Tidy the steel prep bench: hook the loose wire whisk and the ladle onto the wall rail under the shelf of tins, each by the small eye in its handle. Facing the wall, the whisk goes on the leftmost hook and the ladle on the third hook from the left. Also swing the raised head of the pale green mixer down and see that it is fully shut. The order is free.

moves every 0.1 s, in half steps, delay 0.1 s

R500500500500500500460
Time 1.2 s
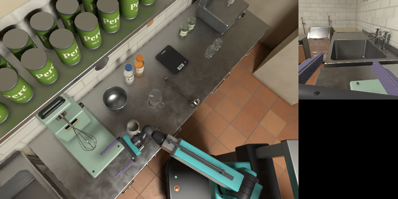C570 R468797263425517436438513577128e543784294

R499480494507500501460
R500448487517498504460
R503422481527498505460
R505408481535498505469
R506404484536498507500
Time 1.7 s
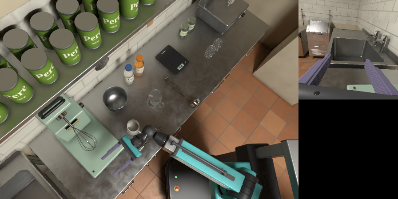C570 R469785260425524439437500578083e543773291

R507406485536500507500
R506408489536504507500
R508408494538506508500
R507410501536506507500
R506412505536508507500
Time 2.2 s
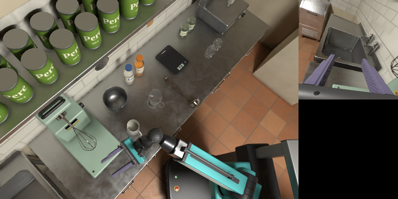C570 R471760257422539452440470574070e546744282

R504414511535510505500
R504414517533514507500
R502416523533516507500
R501416527535518505500
R497416531533518504500
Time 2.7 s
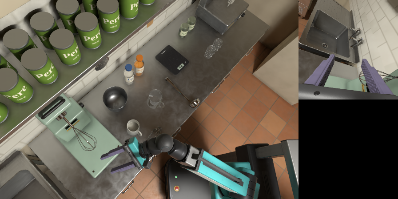C570 R472735262415548478451442565070e551715270

R496416539530520504500
R493418543530522504500
R489420548530524502500
R482422550530524502500
R478424555528526500500
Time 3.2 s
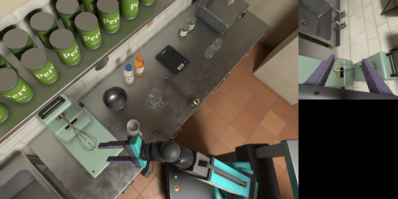C570 R470714274413548509465424555070e549696262

R472430555528526497500
R464434556528526497500
R452444554528526497500
R444452555528526495500
R432460553528526492500
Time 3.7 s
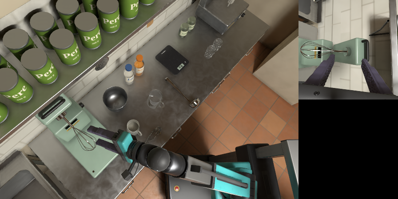C570 R459697289420544541473413541070e534683256

R421470548528526492500
R418482539526522491500
R423492530523518491500
R448498519516512493500
R476498506
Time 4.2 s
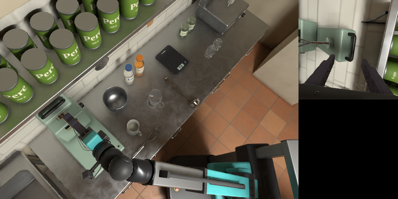C570 R441693298432540562472408528070e511679252

R496500502
hold
hold
hold
R480506517500500500492
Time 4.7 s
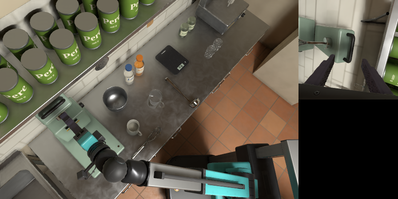C570 R439693298433539563471408527070e506680251

R458514538
R443520549
R445520548
R457516539
R464514530
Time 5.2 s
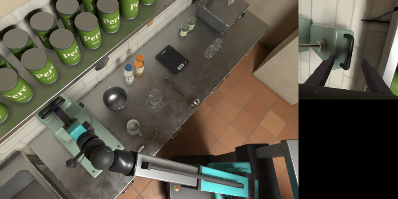C570 R427697309433539563471408527070e495683261

R470516527
R474514525
R484508516500500500492
hold
R501500498500500500492
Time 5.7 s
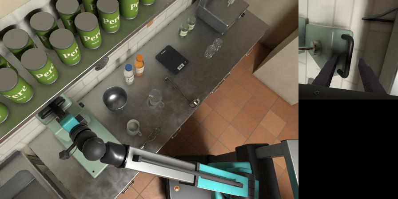C570 R422700314433539563471408527054e490685265

R501500498
R500500500500500500492
hold
R500500500500500500492
hold
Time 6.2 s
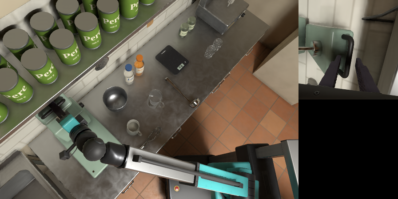C570 R422700314433539563471408527030e490685265

R500500500500500500492
hold
R498500499500500500492
hold
R499498502502500501494
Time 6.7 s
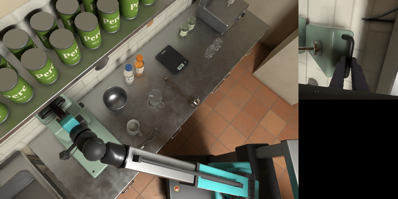C570 R422700314433540563471408527014e490685265

hold
R499498502500500500494
hold
hold
R524516478
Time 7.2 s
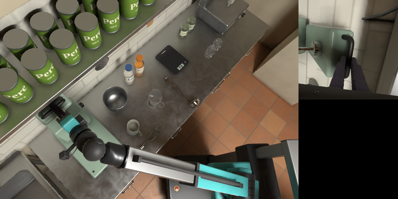C570 R422700314434539563472408528014e490685265

R548536454500498497500
R568556434
R572568432495500493500
R571578434
R565584437494500492500
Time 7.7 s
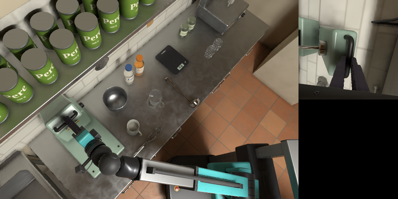C570 R435711301433540563471408528014e502694255

R560590443
R553596448495500493500
R550602453495500493500
R544604456495500493500
R539608462495500493500
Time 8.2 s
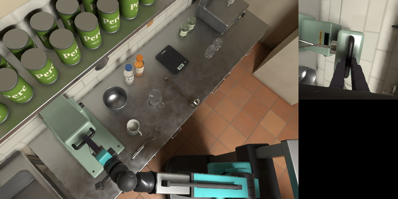C570 R450734287435544562468410530013e517713243

R535610467495500493500
R529610472494500495500
R524606478
R516588484495500496500
R510566491495500496500
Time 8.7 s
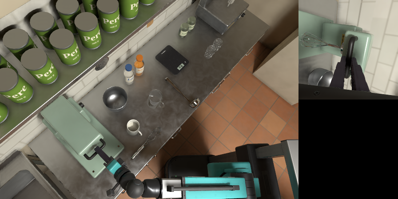C570 R458762279436547560466412532014e526735237

R505546494
R504538495
R503534497
R503530497
R501520498497502497500
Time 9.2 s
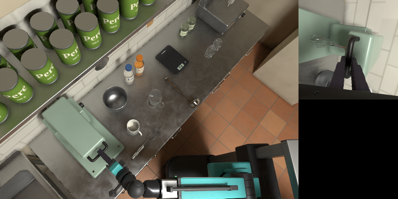C570 R460773278436548560465412533014e528746236

R501516498495502496500
hold
hold
R501508498495500496514
R500502500
R500500500
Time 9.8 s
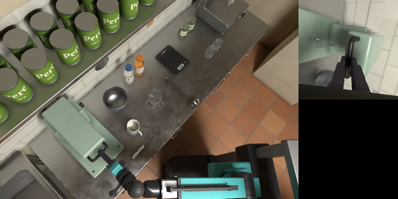C570 R460773278436549560464413533014e528746236

hold
hold
R500500500500500500500
hold
hold
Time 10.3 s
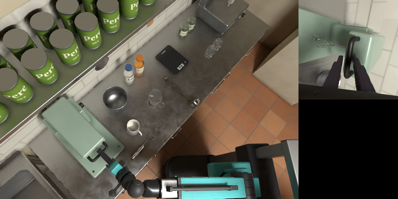C570 R460773278437550559463413534028e528745236

hold
R516484484495500496532
R534468471491500492500
R547452469484500484500
R552444478478500479523
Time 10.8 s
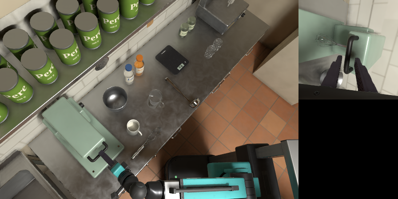C570 R464769274439555557460417538044e530740235

R565444494474500481500
R583454509475498487500
R591482521476496491500
R591516529475496492500
R572556529475494490500
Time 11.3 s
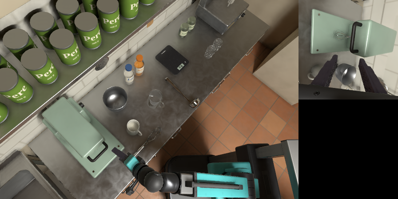C570 R487760276447575539448434555056e545720246

R554584526474492484500
R538602524474492478500
R527606520474494478500
R522608518474494478500
R520606514473494480500
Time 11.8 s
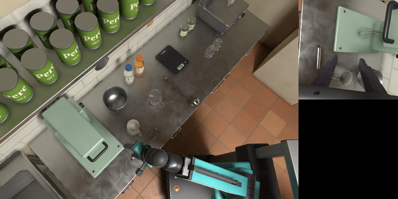C570 R496783281457588519437456563056e548730260

R523606514471494481500
R525604510468494482500
R529598509467496483500
R533594507467496486500
R536592504468496492500
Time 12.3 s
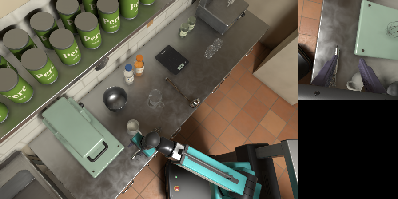C570 R503810284472596491428485568056e544748278

R536588501470496496500
R523582501481498497500
R508572499
R501544498
hold
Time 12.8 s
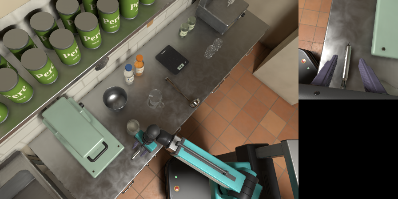C570 R509832284475593474426500568056e547767290

R500500503500500500500
hold
hold
R503526503500500500492
R506550505500500500482
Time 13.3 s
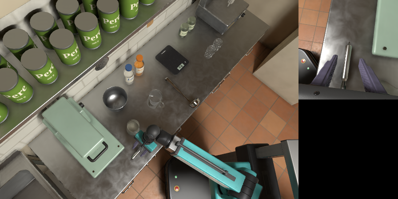C570 R509833285475593474426500568056e548769290

R506556505
R503548503
R503542500
R502536501501502498500
R502522501
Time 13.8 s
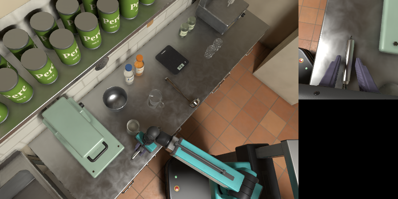C570 R510847285475593474427500568038e549781291

hold
hold
R500498500500500500462
hold
R500500500
hold
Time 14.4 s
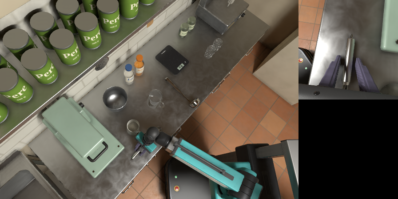C570 R510847285476593474427500568038e549781291

hold
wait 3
R500496500
R500482500e499482502
R500468500e500468500
R500462500e500462500
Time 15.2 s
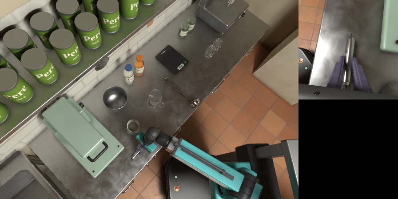C570 R510846285476593474427500568019e549780291

R500472500e497470500
R500484500
hold
hold
hold
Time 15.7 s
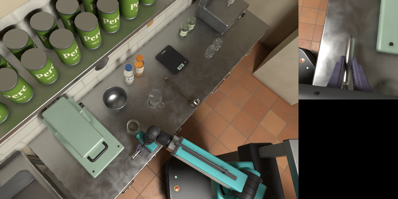C570 R510840285476593474427500568019e549774291

hold
R484466510503500505500
R469428518508500512500
R463404526510500516500
R464396530509502518500
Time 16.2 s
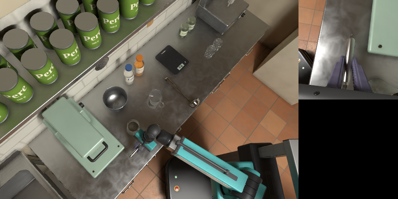C570 R506830288471593477427494568019e548768291

R467394540505508519500
R466396547502512520500
R462400552496516520500
R454404553490520518500
R448406550483524520500
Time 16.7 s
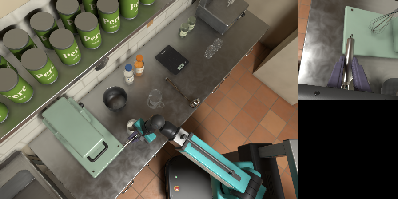C570 R495801301452586482438481576019e549746299

R442410548479524519500
R442416545475524518500
R441418542472524518500
R445422541470522517500
R448424540469520516500
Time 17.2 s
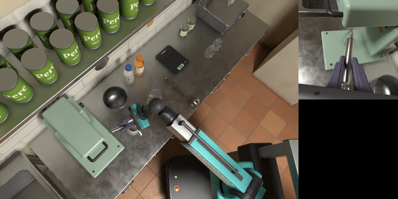C570 R482780312436574477457491590019e545736311

R449428543469518513500
R449428543469518513500
R451428543467518514500
R456428544466518513500
R457428545466516513500
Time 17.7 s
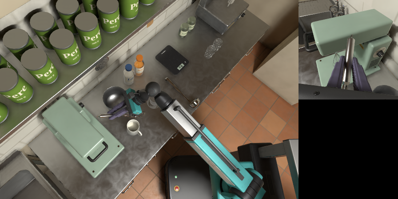C570 R469761323424557469472515595019e540729327

R458428548467514512500
R461426550464512512500
R465424552464512512500
R468424554464512512500
R470422555463512511500
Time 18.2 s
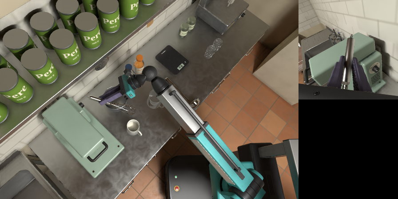C570 R458742336415538463481543588019e535723343

R473420558463510511500
R476418563463508511500
R481416567464508512500
R483412567464508512500
R491410568463506511500
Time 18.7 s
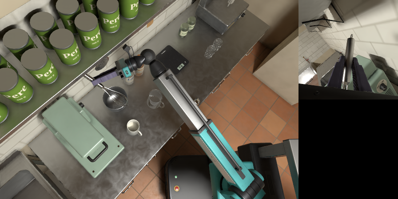C570 R451718354409515460482571568019e530715364

R495410569464504512500
R499420561470504511500
R502436548477504509500
R501458527486502504500
R501478511493502502500
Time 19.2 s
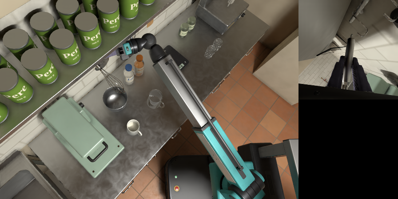C570 R451700367408499461478583551019e530709375

R502492504
hold
R500500500
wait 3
R495506503
R491510508
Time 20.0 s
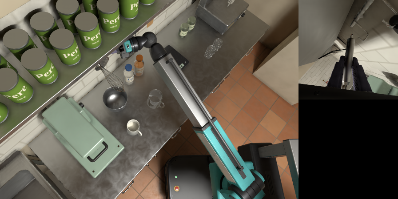C570 R451698368408498462478584549019e530708376

R488512511
R490512509
R493510505
R497508500
R500510500
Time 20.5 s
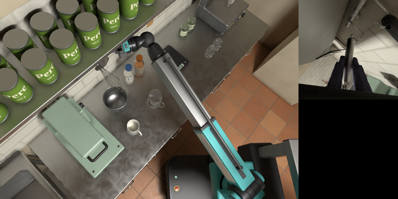C570 R449701370408498462477584549019e528710378

R500512500
R500512500
R500512500
hold
hold
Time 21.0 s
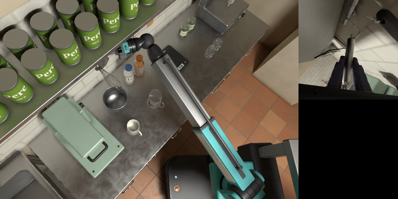C570 R449705370408498462478584549019e528714378

hold
R493508499509508510500
R486518501519516521500
R482522503522520526500
R481520505524520525500
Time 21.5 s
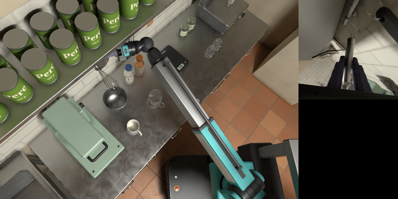C570 R447706371406493467474579556019e528718375

R482516506523520522500
R482514509523520522500
R481514510526520522500
R480512512527520520500
R481512513527520520500
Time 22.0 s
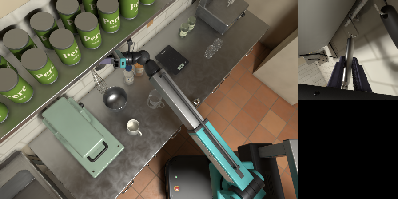C570 R443711372404478481472558577019e526731367

R483510517529522519500
R485508518528522516500
R485508518528520516500
R483506520530520514500
R486506520528518513500
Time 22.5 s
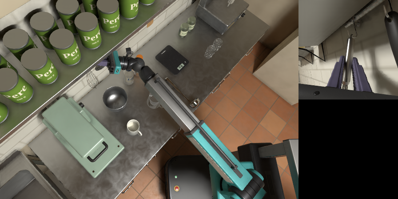C570 R438714377407465492482528594019e519742365

R491502514519512508500
hold
hold
hold
R500500500500500500521
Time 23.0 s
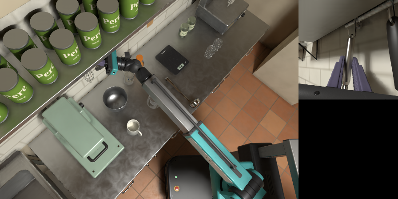C570 R436714380408462495488517598019e518744365

hold
hold
hold
hold
hold
R500500500500500500521
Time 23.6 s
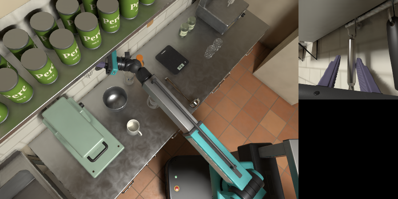C570 R436714380408462495488517598040e518744365

hold
hold
hold
hold
hold
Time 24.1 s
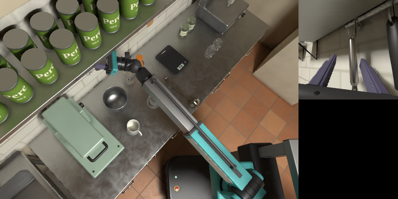C570 R436714380408461495488517598061e518744365

R529510496
R560520490
R580520476
R583516457500500500495
R585526451499500494500
